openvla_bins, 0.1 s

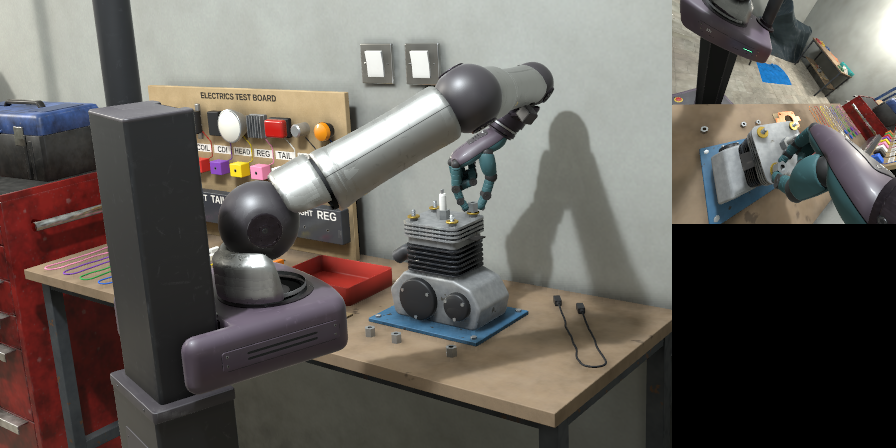R 248 -37 1722, 7 96 26, -100 7 2, 5, tips 16 33 124, 16 60 125, 7 45 62, -10 43 56, -22 41 51. Base. Camera 1451, -7 -96 -26

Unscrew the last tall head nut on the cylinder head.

128 128 128 129 136 130 18 128 125 128 128 131 128 128 128 128 128 128 128 128 128 128 128 128 128
